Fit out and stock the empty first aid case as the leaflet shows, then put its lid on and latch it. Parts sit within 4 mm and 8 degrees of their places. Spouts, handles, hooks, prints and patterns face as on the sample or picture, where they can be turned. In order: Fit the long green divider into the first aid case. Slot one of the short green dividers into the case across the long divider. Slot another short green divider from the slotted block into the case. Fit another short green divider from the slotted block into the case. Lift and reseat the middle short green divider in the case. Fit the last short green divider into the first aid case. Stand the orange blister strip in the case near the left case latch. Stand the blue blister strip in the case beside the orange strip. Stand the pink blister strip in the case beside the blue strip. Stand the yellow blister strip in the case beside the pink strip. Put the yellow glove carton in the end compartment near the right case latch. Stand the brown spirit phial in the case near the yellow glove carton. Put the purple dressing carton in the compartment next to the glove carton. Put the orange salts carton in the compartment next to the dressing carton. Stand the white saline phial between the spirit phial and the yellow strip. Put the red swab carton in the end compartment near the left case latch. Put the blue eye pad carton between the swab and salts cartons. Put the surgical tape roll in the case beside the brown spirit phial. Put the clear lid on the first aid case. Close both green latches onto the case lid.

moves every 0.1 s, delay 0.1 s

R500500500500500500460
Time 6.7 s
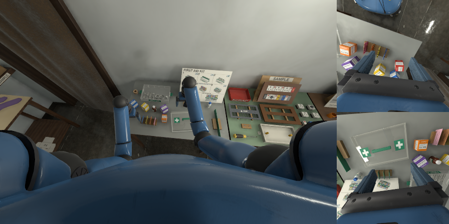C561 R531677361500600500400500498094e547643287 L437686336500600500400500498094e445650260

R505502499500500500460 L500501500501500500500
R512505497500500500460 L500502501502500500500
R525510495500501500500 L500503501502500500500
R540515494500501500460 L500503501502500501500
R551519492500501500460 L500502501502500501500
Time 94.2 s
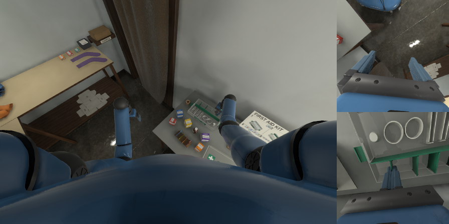C561 R611724364500600499426500567002e578633298 L437688336499600504400499498094e446650258

R500507499
R500507499
R500507499
R500506499
R500506499
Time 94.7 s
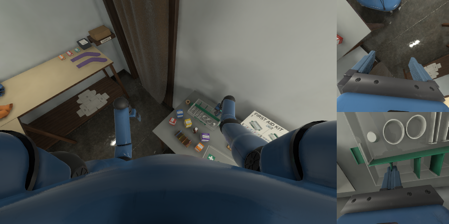C561 R611726364500600499426500567002e579632300 L437688337499600504400499498094e446650258

R500506499
R500500500
hold
hold
R500500500
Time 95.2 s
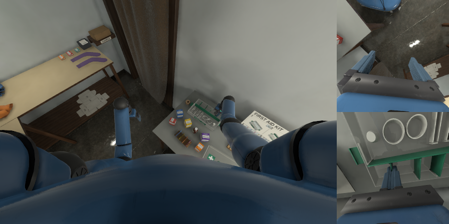C561 R611727364500600499426501567002e579631301 L437688336499600504400499498094e445650258

hold
hold
R500500499500500500511
hold
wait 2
R500499500
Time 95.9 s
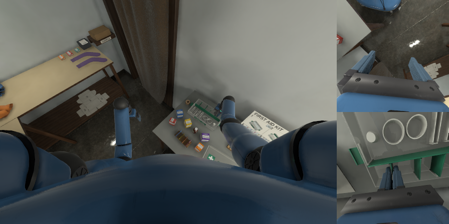C561 R611727364500600499426501567013e579632300 L437688336499600504400499498094e445650258

R500494500
R500488500
R499478500
R498469499500498500509
R493468495500491501500
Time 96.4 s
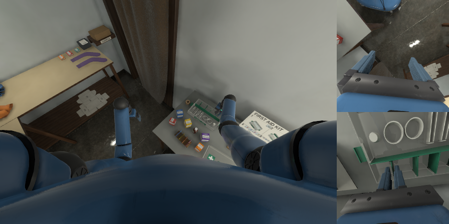C561 R610722364500600499426501567013e577635297 L437688336499600504400499498094e445650258

R486472489500483501500
R477482483500473500500
R469491477500464500500
R464497473500460500500
R462499473500457500500
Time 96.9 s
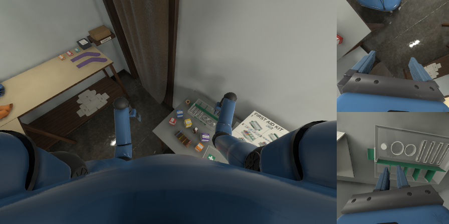C561 R601709357500600500406500533022e569643284 L437688336499600504400499498094e445650258

R463500473499456500500
R463500472499456501500
R463499472500457501500
R463499473500457501500
R463500473500457500500
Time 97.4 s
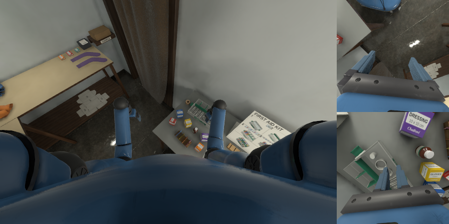C561 R580709341500600500412500452022e558650264 L437688336499600504400499498094e445650258

R463500472500457500500
R463499472500457501500
R463499473500457501500
R464500473500457500500
R464500473500457500500
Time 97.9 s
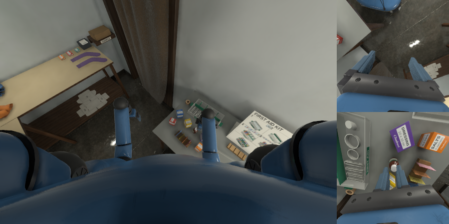C561 R559708326500600500477500403022e554651247 L437688337499600504400499498094e446650258

R463499473499457501500
R464500474499458501500
R469503477500463501500
R475506482500471501500
R483508488500481501500
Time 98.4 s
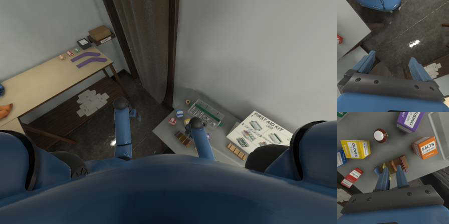C561 R539708312500600500554500416022e558649234 L437688337499600504400499498094e446650258

R492508494500490501500
R497505498
R499501500500499500500
hold
hold
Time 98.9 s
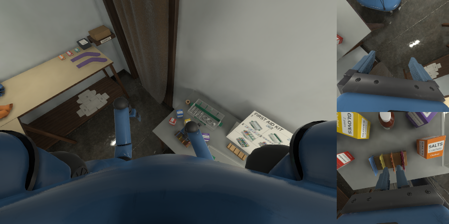C561 R535711308500600500569500428022e560649233 L437688336499600504400499498094e445650258

R500505500500501500500
R500511500
R500517500
R500521501500501500500
R500521501
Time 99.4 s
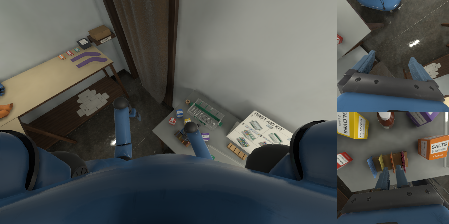C561 R535717309500600500569500427022e560649234 L437688337499600504400499498094e445650258

R500518500
R500513499
R500507500
R500503500
hold
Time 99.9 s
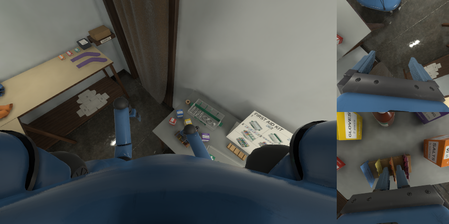C561 R535725309500600500568500427022e560649235 L437688336499600504400499498094e445650258

hold
R500500499500500500485
hold
R500499500
hold
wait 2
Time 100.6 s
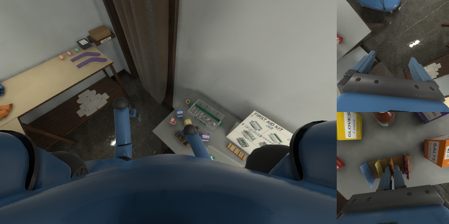C561 R535725309500600500568500427005e560649235 L437688337499600504400499498094e445650258

R500500500500500500497
hold
hold
R500500500500500500508
hold
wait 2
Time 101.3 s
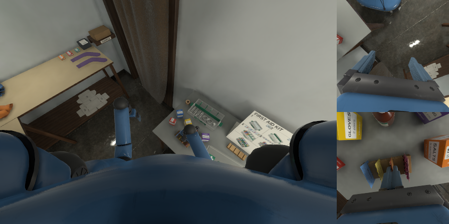C561 R535725309500600500568500427004e560649235 L437688337499600504400499498094e445650258

hold
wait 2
R500494500
R500486500
R500476500
R500467500
